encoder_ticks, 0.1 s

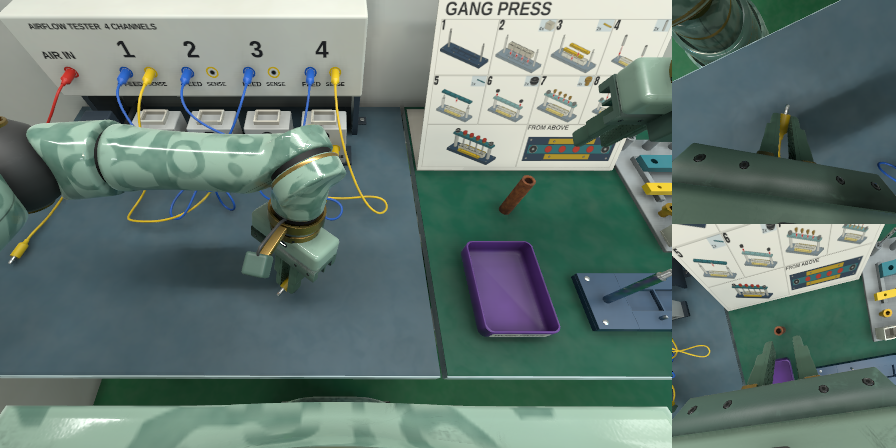R joints 129 75 -115 125 -124 89 -156, 466 -340 212, 35 0 -94, 0 -100 0, 26. L joints 80 21 -92 113 -138 122 14, 329 72 51, -24 17 -96, 62 79 -1, 12. Torso joints 289. Base. Head 0 59. Camera 154 0 508, 51 0 -86, 0 -100 0
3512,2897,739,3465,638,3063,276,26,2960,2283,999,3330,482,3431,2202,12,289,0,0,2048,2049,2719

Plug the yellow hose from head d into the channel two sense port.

3511,2897,739,3465,638,3061,277,26,2985,2261,972,3339,486,3450,2124,0,289,0,0,2048,2049,2719
